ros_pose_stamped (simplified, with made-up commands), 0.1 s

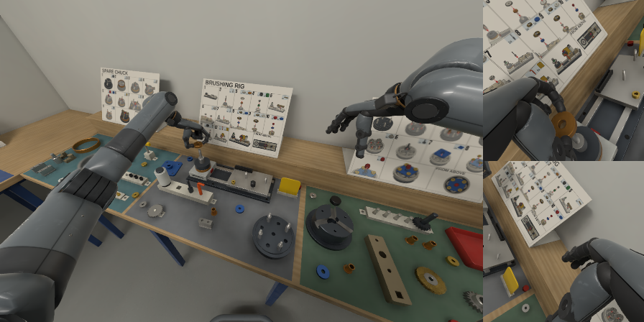R 510 -291 1208, -1 0 -100, 99 17 -1, 96, tips 17 -13 122, 29 106 123, 6 107 125, -18 107 121. L 712 193 1038, -19 -11 -98, -65 76 4, 20, tips 17 -21 107, 26 -71 109, 6 -45 63, -14 -42 56. Base. Head 0 42. Camera 135 0 1467, 74 0 -67, 0 -100 0
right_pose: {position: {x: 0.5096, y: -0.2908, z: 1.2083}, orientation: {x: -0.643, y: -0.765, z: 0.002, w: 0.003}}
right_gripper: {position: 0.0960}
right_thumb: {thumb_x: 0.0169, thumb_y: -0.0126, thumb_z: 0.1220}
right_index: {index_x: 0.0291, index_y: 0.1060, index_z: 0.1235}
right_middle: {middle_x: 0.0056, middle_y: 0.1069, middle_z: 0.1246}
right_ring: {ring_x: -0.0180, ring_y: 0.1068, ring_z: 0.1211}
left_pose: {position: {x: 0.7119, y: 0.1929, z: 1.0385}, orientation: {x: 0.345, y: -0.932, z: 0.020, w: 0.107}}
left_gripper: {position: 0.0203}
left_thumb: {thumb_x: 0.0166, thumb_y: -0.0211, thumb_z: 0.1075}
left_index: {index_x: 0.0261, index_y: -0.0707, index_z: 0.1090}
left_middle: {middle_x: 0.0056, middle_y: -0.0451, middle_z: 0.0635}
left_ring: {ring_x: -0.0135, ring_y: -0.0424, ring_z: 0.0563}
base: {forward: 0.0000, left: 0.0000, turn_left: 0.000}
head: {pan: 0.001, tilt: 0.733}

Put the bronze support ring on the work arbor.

right_pose: {position: {x: 0.5089, y: -0.2908, z: 1.2086}, orientation: {x: -0.643, y: -0.765, z: 0.002, w: 0.003}}
left_pose: {position: {x: 0.7123, y: 0.1928, z: 1.0393}, orientation: {x: 0.345, y: -0.933, z: 0.022, w: 0.103}}
left_gripper: {position: 0.0048}
left_thumb: {thumb_x: 0.0180, thumb_y: -0.0320, thumb_z: 0.1045}
left_index: {index_x: 0.0252, index_y: -0.0593, index_z: 0.1045}
left_middle: {middle_x: 0.0056, middle_y: -0.0447, middle_z: 0.0637}
left_ring: {ring_x: -0.0134, ring_y: -0.0420, ring_z: 0.0566}
head: {pan: 0.003, tilt: 0.733}
